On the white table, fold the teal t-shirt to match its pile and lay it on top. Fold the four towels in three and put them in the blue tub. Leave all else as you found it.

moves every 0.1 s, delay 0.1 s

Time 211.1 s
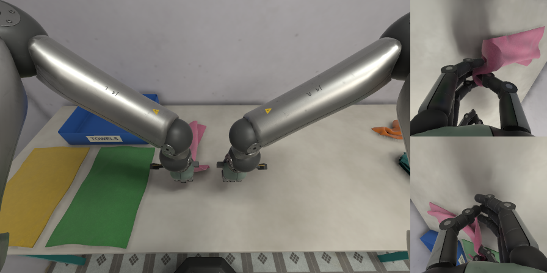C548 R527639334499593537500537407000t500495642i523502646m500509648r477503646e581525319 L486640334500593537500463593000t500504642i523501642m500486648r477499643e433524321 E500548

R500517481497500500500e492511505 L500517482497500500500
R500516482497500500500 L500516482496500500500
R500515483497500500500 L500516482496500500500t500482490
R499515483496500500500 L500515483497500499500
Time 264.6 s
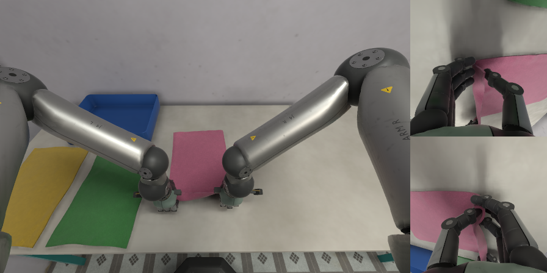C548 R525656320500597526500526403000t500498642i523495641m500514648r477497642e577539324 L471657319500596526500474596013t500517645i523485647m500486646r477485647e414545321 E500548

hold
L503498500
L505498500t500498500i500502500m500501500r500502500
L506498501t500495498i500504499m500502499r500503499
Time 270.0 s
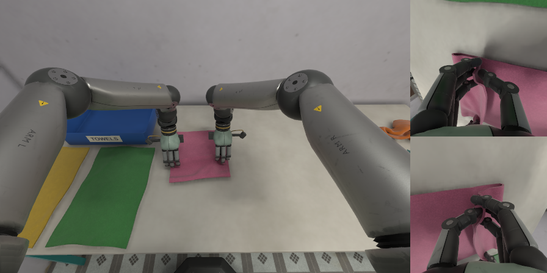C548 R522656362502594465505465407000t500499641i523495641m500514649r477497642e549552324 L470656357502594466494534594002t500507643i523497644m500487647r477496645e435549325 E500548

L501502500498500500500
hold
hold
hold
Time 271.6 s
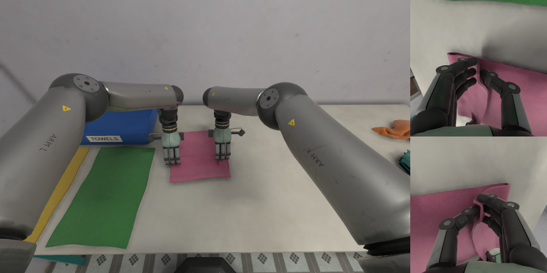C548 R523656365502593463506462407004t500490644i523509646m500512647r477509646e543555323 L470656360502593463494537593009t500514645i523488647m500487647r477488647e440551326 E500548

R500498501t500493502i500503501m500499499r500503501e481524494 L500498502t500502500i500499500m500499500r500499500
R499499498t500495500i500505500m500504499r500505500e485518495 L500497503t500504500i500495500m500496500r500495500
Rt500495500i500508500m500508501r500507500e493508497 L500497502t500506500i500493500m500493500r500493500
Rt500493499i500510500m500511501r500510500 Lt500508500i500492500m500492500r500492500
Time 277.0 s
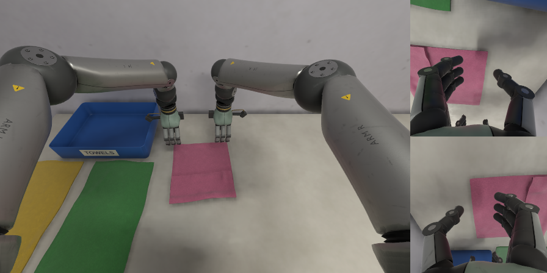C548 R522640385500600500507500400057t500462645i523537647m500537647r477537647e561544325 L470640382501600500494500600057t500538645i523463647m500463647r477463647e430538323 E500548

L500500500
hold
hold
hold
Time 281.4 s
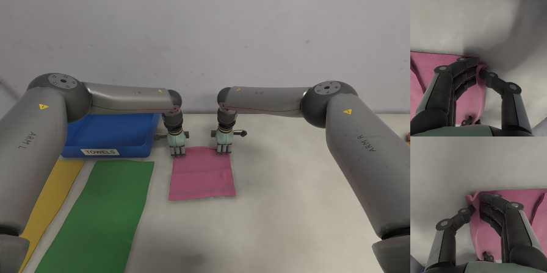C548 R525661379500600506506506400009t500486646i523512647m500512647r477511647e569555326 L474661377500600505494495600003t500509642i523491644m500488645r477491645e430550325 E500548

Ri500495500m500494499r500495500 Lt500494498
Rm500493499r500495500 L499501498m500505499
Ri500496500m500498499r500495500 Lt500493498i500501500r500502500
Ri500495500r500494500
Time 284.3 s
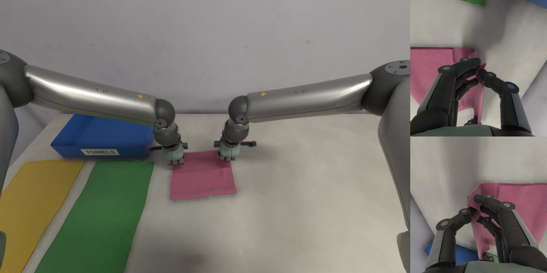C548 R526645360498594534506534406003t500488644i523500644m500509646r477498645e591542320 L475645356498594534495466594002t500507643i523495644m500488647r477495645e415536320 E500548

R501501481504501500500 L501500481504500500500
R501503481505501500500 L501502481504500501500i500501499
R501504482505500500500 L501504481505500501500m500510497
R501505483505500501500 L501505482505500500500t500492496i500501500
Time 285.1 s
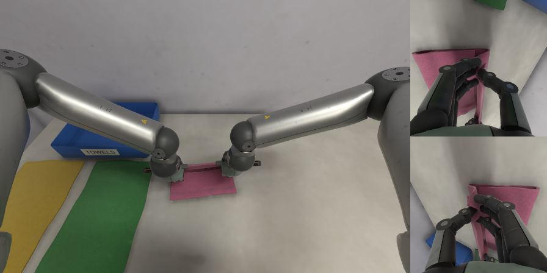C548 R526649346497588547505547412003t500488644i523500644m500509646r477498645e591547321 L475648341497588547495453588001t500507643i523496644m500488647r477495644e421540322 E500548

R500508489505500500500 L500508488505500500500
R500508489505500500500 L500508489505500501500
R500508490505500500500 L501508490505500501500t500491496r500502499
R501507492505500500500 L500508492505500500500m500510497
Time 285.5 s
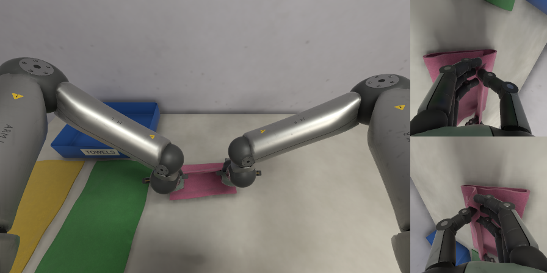C548 R527652341497585553505553415003t500488644i523500644m500509646r477498645e588551322 L476652337497585553496447585001t500507643i523497644m500488647r477496645e428544324 E500548

R500507493504500500500 L500507493505500500500
R500504495503500500500 L500504495
Li500501500
hold
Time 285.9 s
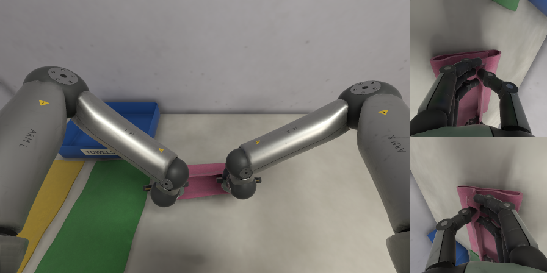C548 R527655339497582557505557418003t500488644i523500644m500509646r477497645e586554323 L476655335497582557496443582001t500507644i523497644m500488647r477496644e432547325 E500548

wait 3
R499499500 L500499500
hold
hold
R500499497 L500499496
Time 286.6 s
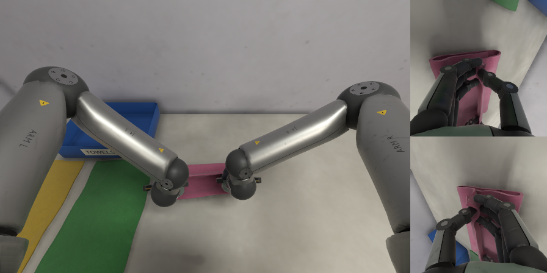C548 R527655340497582557505557418003t500488644i523500644m500509646r477497645e585554323 L476655335497582557496443582001t500507644i523497644m500488647r477496644e431547325 E500548

R500499494 L500499493
R501499492e497499501 L501499490
R501499492e497500500 L500499489
R501499492e497500501 L500499488e514497502
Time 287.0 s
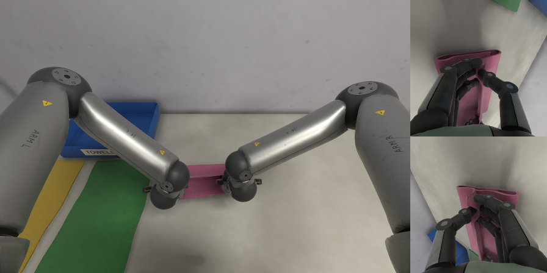C548 R527655338497582557505557418003t500488644i523500644m500509646r477497645e584553323 L476655332497582557496443582001t500507644i523497644m500488647r477496644e434548325 E500548

R501500492 L500500489e518495502
R501499493 L501499490e517494501
R501499494 L500499492e514496501
L500499495
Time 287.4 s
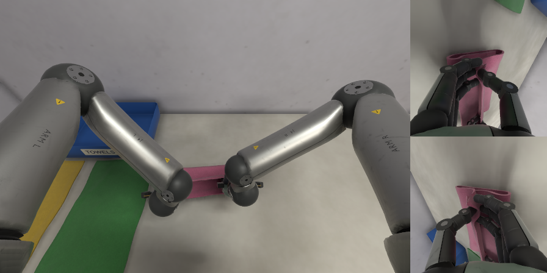C548 R527654335497582557505557418003t500488644i523500644m500509646r477497645e583553323 L476654328497582557496443582001t500507644i523497644m500488647r477496644e442545326 E500548

Lm500511496r500502499
hold
L499500499
hold
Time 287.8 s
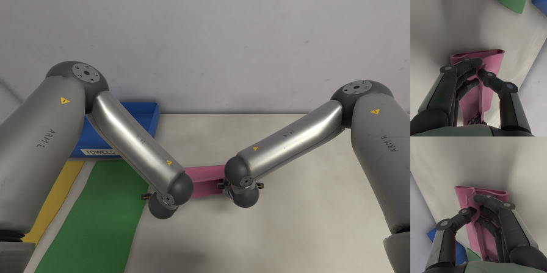C548 R527655334497582557505557418003t500488644i523500644m500509646r477497645e583554323 L476655328497582557496443582001t500507644i523497644m500488647r477496644e442545326 E500548

R500499498t500511496m500493498r500498499 Lm500510497
R500499498498500500500t500507498i500502501m500496499r500503501 L500499498499500500500t500496498i500497501m500507498r500499501
R500499497497500500500t500502500i500509502m500501500r500510502 L500499497497500500500t500503501i500493502m500503499r500495502
R500499498497500500500t500497500i500513502m500504500r500515501 L500499497497500500500t500508501i500490502m500499499r500491502
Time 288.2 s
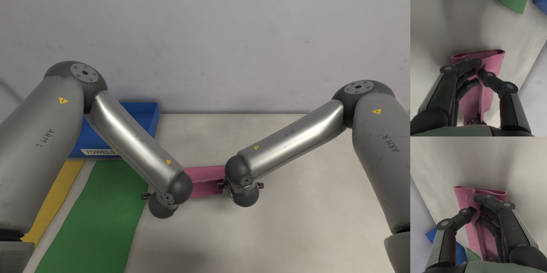C548 R527655334497583555505555417004t500488645i523503645m500510647r477501646e584553323 L476655327497583555496445583002t500508644i523495645m500488648r477495645e440545326 E500548

R499499497497500500500t500499500i500510501m500502500r500512501 L500499497497500500500t500506501i500494502m500501499r500493502
R499498498497500500500t500496500i500509501m500504500r500511500 L501499497497500499500t500509501i500493501m500497499r500492501
R500498498497500500500t500498500i500503500m500502500r500504500 L501499498497500499500t500503500i500498500m500499499r500497500
R500499498497500500500t500495500i500505500m500505500r500505500 L500499497496500500500t500505500i500495500m500496500r500495500
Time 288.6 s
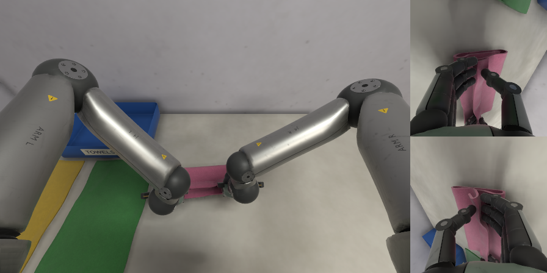C548 R527654333497586551505551414010t500485645i523514647m500513647r477514646e586552323 L476655327498586551495449586011t500515645i523487647m500487646r477487647e436543325 E500548

R500499497497500500500t500497500i500502500m500502500r500502500 L500499497496500500500t500501500i500498500m500498500r500498500
R500499497497500500500t500495500i500505500m500505500r500505500 L500499497497500500500t500504500i500495500m500495500r500495500
R500499498496500500500t500497500i500502500m500502500r500502500 L500499498497500500500t500502500i500497500m500497500r500498500
R500499498496500500500t500495500i500505500m500505500r500505500 L500499498497500500500t500505500i500494500m500495500r500495500
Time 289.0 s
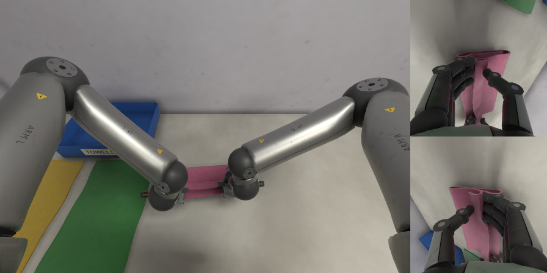C548 R527655333497588547505547412018t500481645i523517646m500517647r477517646e588551322 L476655326497588547496453588017t500518645i523484646m500483646r477483647e433542325 E500548

R500499498497500500500t500498500i500502500m500502500r500502500 L501499498497500499500t500502500i500498500m500498500r500499500
R500499497497500499500t500495500i500505500m500505500r500505500 L501499497497500499500t500505500i500495500m500495500r500496500
Rt500493500i500507500m500507500r500507500 L500499498497500500500t500507500i500493500m500493500r500493500
R500499498499500500500m500506500 Lt500507500
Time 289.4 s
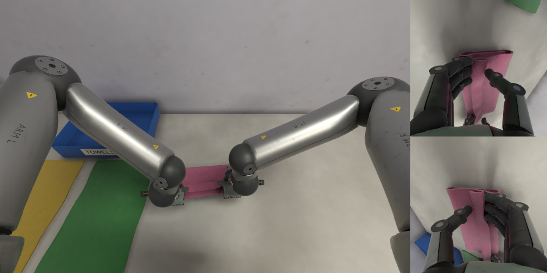C548 R528654332498590543505543410027t500477645i523522647m500522647r477522646e588551322 L476655325498590543495457590026t500522645i523479647m500479646r477479647e430542324 E500548

hold
hold
hold
hold
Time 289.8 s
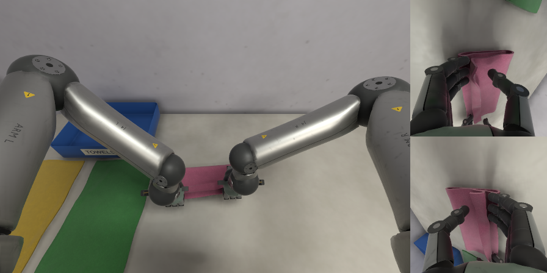C548 R528654332497590543505543410035t500473645i523526647m500526647r477526646e589551322 L476655325498591542495458591035t500527645i523474647m500475646r477474647e430542324 E500548

R499500500497500500500t500498500i500501500m500502500r500501500 L499500499497499500500t500502500i500498500m500498500r500498500
R499500501494500499500i500502500r500502500 L499500500494499500500i500499500
R499500501492500499500t500496500i500504500m500504500r500504500 L500500501492500499500t500504500i500496500m500496500r500496500
R499500502490500500500t500498500i500502500m500502500r500502500 L500500501490501499500t500501500i500499500m500499500r500499500
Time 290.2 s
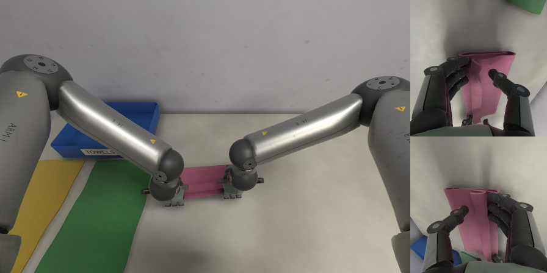C548 R527655332498593536506536407039t500471645i523528647m500528647r477528646e590550321 L476655326498594535495465593039t500529645i523473647m500473646r477472647e425541323 E500548

R499500502489500500500t500496500i500504500m500504500r500504500 L500500501489500499500t500504500i500496500m500496500r500496500
R499500502489500500500t500498500i500501500m500501500r500501500 L501500501489500499500t500501500i500499500m500499500r500499500
R499500502488500499500t500495500i500504500m500505500r500504500 L500501501489500499500t500505500i500496500m500496500r500496500
R499500502488500499500t500498500i500501500m500501500r500501500 L500501501488500499500t500501500i500499500m500499500r500499500e491498497
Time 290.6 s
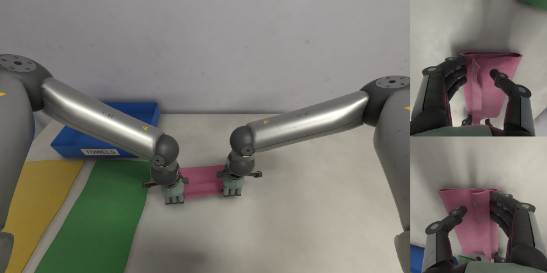C548 R527655333499598519506519402045t500468645i523530647m500530647r477530646e592550321 L476655326499598519495481598044t500531645i523470647m500470646r477470647e419540322 E500548

R499500502489500500500t500495500i500505500m500505500r500505500 L500501501489500499500t500505500i500496500m500496500r500496500
R500500502490500500500t500499500i500502500m500501500r500502500 L500500501490500499500t500501500i500499500m500499500r500499500
R500501502492500499500t500495500i500505500m500505500r500505500 L500500500491500500500t500505500i500496500m500496500r500496500
R500501501493500499500t500494500i500506500m500506500r500506500 L500500501493500500500t500507500i500493500m500493500r500493500
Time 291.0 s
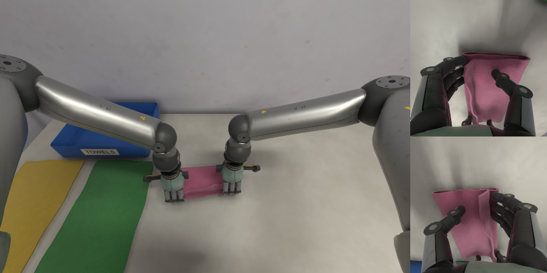C548 R527656334500600504506504400051t500465645i523534647m500534647r477534646e591550321 L476656326500600504495496600049t500534645i523468647m500468646r477467647e417540321 E500548

R500500500 L500500500496500499500
hold
R499499498500500500500
hold
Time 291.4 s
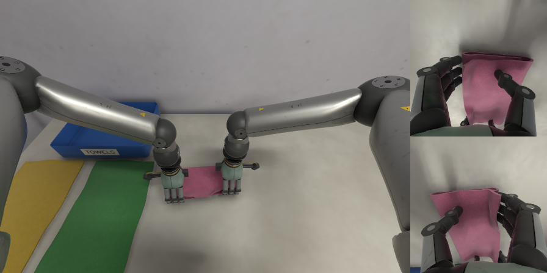C548 R527656334500600500506500400061t500460645i523539647m500539647r477539646e590550321 L476656327500600500495500600061t500540645i523461647m500461646r477461647e416541321 E500548

hold
hold
R500499497502500500500t500501500i500499500m500499500r500499500 L500499497502500501500t500498500i500501500m500501500r500501500
R500499493503500500500t500505500i500498500m500498500r500498500 L500499495503499501500t500495500i500503500m500502500r500503500
R500498491504500501500t500501500i500499500m500499500r500499500e502498499 L500499493504499500500t500497500m500503500
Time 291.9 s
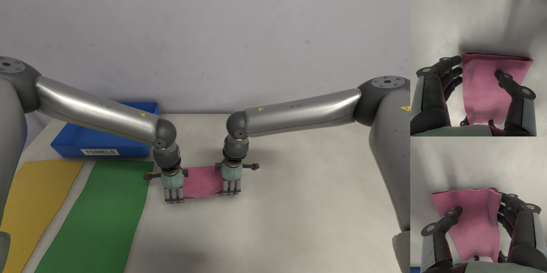C548 R527656333500600502506502400061t500460645i523539647m500539647r477539646e591550321 L476656326500600502494498600061t500540645i523461647m500461646r477461647e417540321 E500548

R500498490504499501500t500504500i500496500m500496500r500496500e502497499 L500499492504500500500t500496500
R500499489504499500500t500503500i500498500m500498500r500498500 L500500492504500500500t500499500m500501500
R500501488504500500500t500501500i500499500m500499500r500499500 L501501493504500500500t500497500i500504500m500504500r500504500
R499502489504500500500t500503500i500497500m500497500r500497500 L501503494504500500500i500502500m500501500r500502500
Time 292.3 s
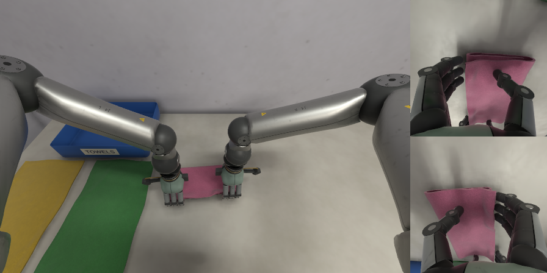C548 R527655329499600508506508401055t500463645i523536647m500536647r477536646e591549321 L476656323500600507494493600056t500537645i523464647m500464646r477464647e417540321 E500548

R499504490504500500500i500499500m500498500r500499500 L500506495504499501500t500493499i500503500m500503500r500504500
R499506492503499500500t500507499i500496500m500496500r500497500 L500507496503499501500t500497500i500502500
R500507495503500500500t500502500i500498500 L500506498503500500500t500499500i500501500m500501500r500501500
R500507497502500500500t500503500i500495500m500496500r500495500 L500505500t500497500i500503500m500503500r500503500
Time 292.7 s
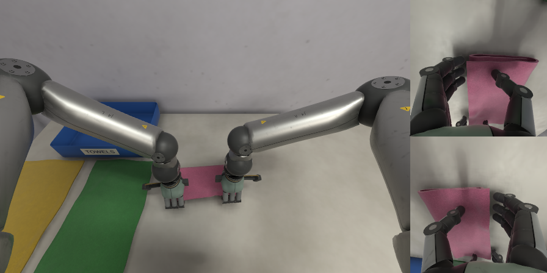C548 R526658326499599513507513401049t500467645i523534647m500534647r477535646e590551321 L477659322499599513493487599049t500532645i523467647m500466647r477467647e419543322 E500548

R499506499t500503500i500498500m500498500r500498500 L500504500t500491498i500505499m500505499r500505499
Rt500501500 Lt500486497i500508499m500508499r500508499
Ri500499500m500499500 Li500507499m500507499r500507499
Rt500505499i500497499m500497499r500497499 Lt500493499
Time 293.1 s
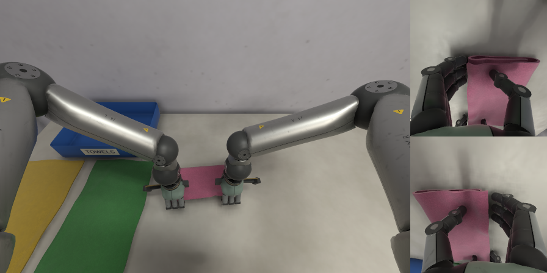C548 R526660326499599514507514401045t500468645i523531647m500531647r477532646e590552321 L477660323499599514493486599036t500525643i523472646m500471646r477472646e419544322 E500548

Rt500509498i500495499m500495499r500495499 Lt500498500i500503500m500503500r500503500
Rt500500501i500499500m500499500r500498500 Lt500500501r500502500
Lt500501501
Rt500495502
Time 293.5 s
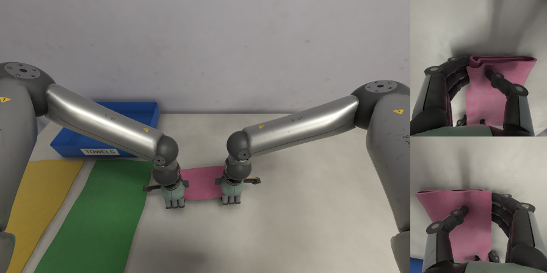C548 R526660326499599514507514401040t500471645i523529646m500529646r477529646e590552321 L477660322499599514493486599029t500522643i523476646m500475646r477476646e419544322 E500548

Rt500495500 Lt500502501
Rt500496500 Lm500500501
R500500500t500501500 Lt500502501
R500500501501500500500t500506499i500498500m500498500r500498500 L500500501501500500500t500504501i500498501m500499501r500498501
R500500501502500500500t500501500i500499500m500499500r500499500 L500500502502500500500i500499500m500500501r500499500
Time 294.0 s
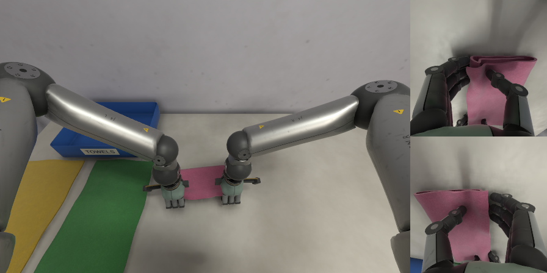C548 R526660326499599515507515401042t500470645i523529647m500529647r477529646e590552321 L477660323499599514493486599031t500523644i523476646m500475647r477476646e419544322 E500548

R500500501502500500500t500503500i500496500m500496500r500496500 L499500501502500500500t500504501i500499500r500499500
R500500501502500500500t500504500i500495500m500495500r500496500 L499500501502500501500t500501501
R500500502r500496500 L500500501502500501500t500496500i500502500m500503499r500503500
R500500501502500500500t500504500i500495500m500495500r500496500 L500500502502500500500t500491497i500505499m500505498r500505499
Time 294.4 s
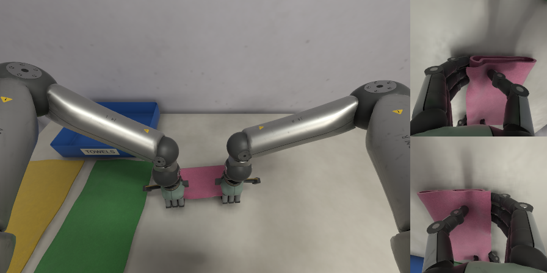C548 R526660327499598517507517402034t500473645i523525646m500525647r477525646e590552321 L476660324498598517493483598032t500524645i523475646m500475647r477475646e420544322 E500548

R500500501t500504500i500495500m500495500r500496500 L500500502502500500500t500487496i500507499m500507498r500507499
R500500501502500500500t500504500i500495500m500495500r500496500 L500500501502500500500i500506499m500506499r500507499
R500500502t500504500i500495500m500495500r500496500 L500500501t500491498i500505499m500505499
R500499501502500501500t500504500i500495500m500495500r500496500 L500500501502500500500i500505499m500505499r500505499
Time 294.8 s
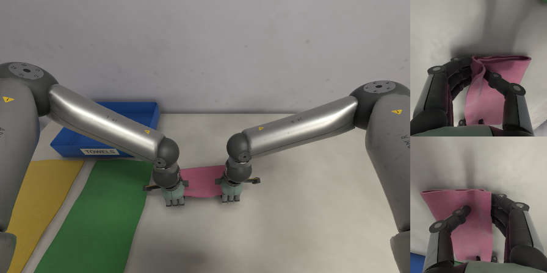C548 R526660328499598520507520402024t500477644i523520646m500520647r477521646e590553321 L476660325499598520493480598016t500514642i523481645m500481645r477482645e420544322 E500548

R500499501t500504500i500496500m500496500r500496500 L500500501t500495499m500505499
R500500501502500500500t500504500i500495500m500495500r500496500 L500499501502500500500t500495499i500504500m500505499r500504499
R500500502502500500500t500504500i500496500r500496500 L500499502502500500500t500495499i500504500
R499500501502500500500t500504500i500495500m500495500r500496500 L500500501502500500500t500495499m500505499r500503500
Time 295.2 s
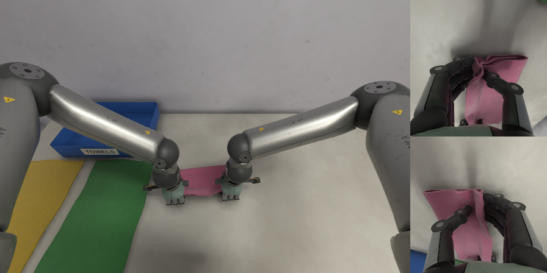C548 R526660329498597523507523403018t500480645i523515647m500516647r477517646e590553321 L476660326499597523493477597011t500511641i523485645m500483645r477485645e420544323 E500548

R500500501502500500500t500504500i500495500m500494500r500496500 L500500501502500500500t500495499i500503499r500503500
R500500501502500500500t500505500i500495500m500494499r500495500 L500500501502500500500i500503499m500506499r500503500e504498501
R500500502t500505500i500495500m500493499r500495500 L500500502t500495499i500503499r500503499
R500500501501500500500t500506500i500494500m500493499r500495500 L500500501501500501500i500503500m500506499r500503499
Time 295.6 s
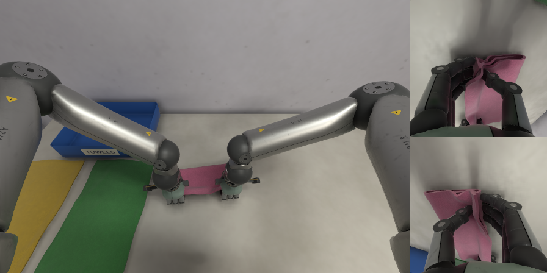C548 R526660330498597525507525403012t500482645i523510647m500513647r477513647e590553322 L476660327499597525493475597009t500510642i523486645m500484646r477487645e421543323 E500548

Rt500506500i500494500r500495500 Lt500495498i500504499r500503499
R500500500t500502499i500494500m500493499r500495500 Lt500494498m500507498r500504499
Ri500493500m500497499r500494500 Li500504499
Ri500493499r500494499
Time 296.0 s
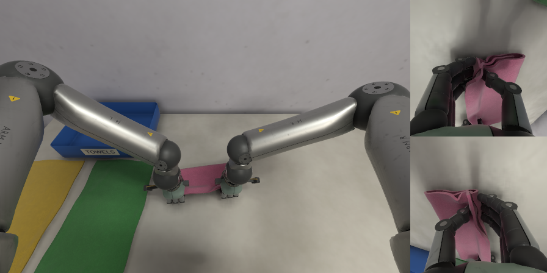C548 R526660331498597526507526404011t500482646i523505648m500510648r477509647e590553322 L476660327498597526493474596008t500510642i523487645m500484646r477488645e422543323 E500548

Rr500494500
Rr500494500
Rt500503499r500494499 Lm500507498
Rt500507497i500496498m500496498r500497498
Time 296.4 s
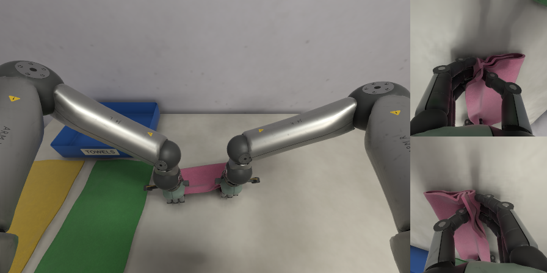C548 R526660331498597526507526404011t500481646i523502647m500510647r477504648e590553322 L476660327498597526493474596008t500510642i523488645m500484646r477488645e422543323 E500548

Rt500512495i500494497m500493497r500495496
Rt500516493i500492496m500491496r500494496
Rt500515494m500492497
hold
R500496501 L499496501
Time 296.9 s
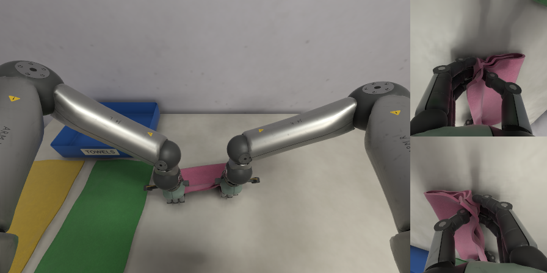C548 R526660331498597526507526404006t500485644i523497645m500508646r477501645e590553322 L476660327498597526493474596008t500510642i523488645m500484646r477488645e422543323 E500548

R500489503 L499489503
R500483504 L499483505
R499480505 L499479506r500504499
R499478506 L499478506
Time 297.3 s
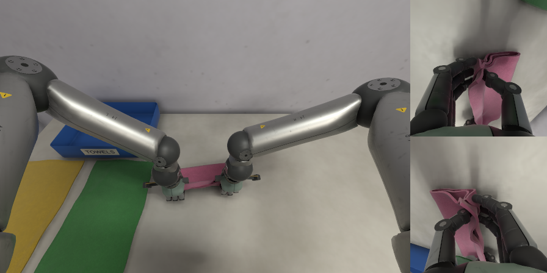C548 R526655332498597526507526404005t500486644i523497645m500508646r477501645e591549321 L476655329498597525493474596008t500510642i523488645m500484646r477488645e420539322 E500548

R500476508499500500500e502481498 L500477507499500499500t500493497
R500476509498500500500 L499476509i500503499
R499475510 L499475511498500500500
R499475511498501500500 L499475512
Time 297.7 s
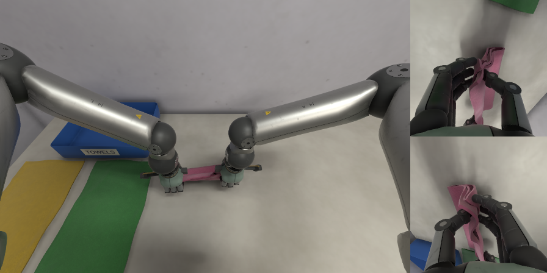C548 R525645336498597524507524403005t500486644i523497645m500508646r477501645e592541320 L476645332499597524493476597008t500510642i523489645m500484646r477489645e416532319 E500548

R499474512497501499500 L499474514498501500500
R499474513497501499500 L499474515497502500500m500508498
R498473514497502500500 L498473516496502500500e494483492
R498474513497502500500 L498474516497501500500e496485493
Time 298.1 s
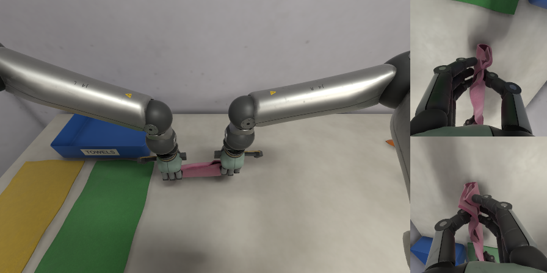C548 R525634342499598520506520402005t500486644i523497645m500508646r477501645e592535319 L475634339499598520495480598008t500510642i523489645m500484647r477489645e413525316 E500548

R499474513498502500500e494476496 L498474516498501500500e497487493
R498474513e492472495 L498474516498502500500e498487494
R499474513499501500500 L498474515
R499475513498501500500e493483496 L498475515499501500500
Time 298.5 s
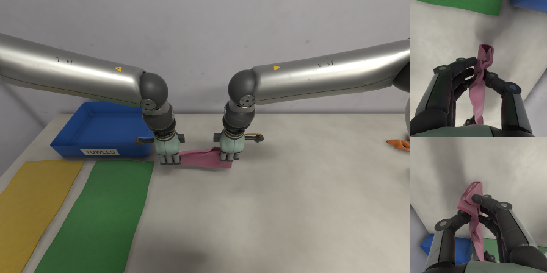C548 R524623348499598517503517402005t500486644i523497645m500508646r477501645e590525316 L474623346499599517497483599008t500510642i523489645m500485647r477489645e412518312 E500548

R498476513498501500500e490479495 L499476515499501500500
R498477512499501500500e490481495 L498477514499501500500
R499477512500502500500 L498478514499501500500
R499478511 L499479513499501500500
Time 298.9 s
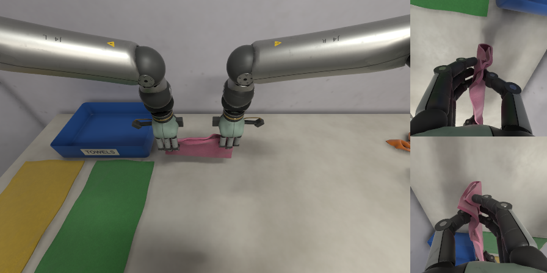C548 R523613354499599515501515401005t500486644i523497645m500509646r477501645e587517314 L474613353500599515499485599008t500510642i523489645m500485647r477489645e412514310 E500548

R499480510499501500500 L499480512
R498482509 L498482510500501500500
R498484508500501500500e491490498 L498484509
R499489505e492490498 L499489506
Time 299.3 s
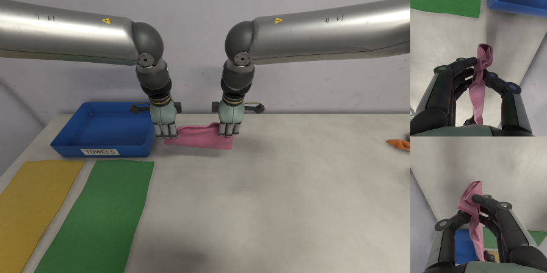C548 R523604358499599514500514401005t500486644i523497645m500509647r477501645e584513313 L473604359500599514500486599008t500510642i523489645m500485647r477489645e413511309 E500548

L500495502
R501499500
hold
R501499499
